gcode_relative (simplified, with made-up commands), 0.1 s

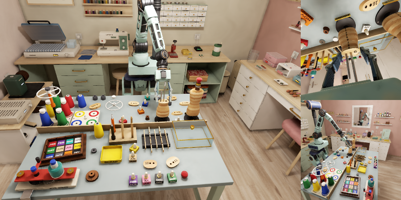R 559 118 1029, 63 0 -78, 1 100 0, 71. Base. Camera 1506 -73 1683, -82 9 -57, 9 100 3

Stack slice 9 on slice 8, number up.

G91 G1 X0.0 Y0.0 Z0.0 A0.0 B0.0 C0.0 S80.6
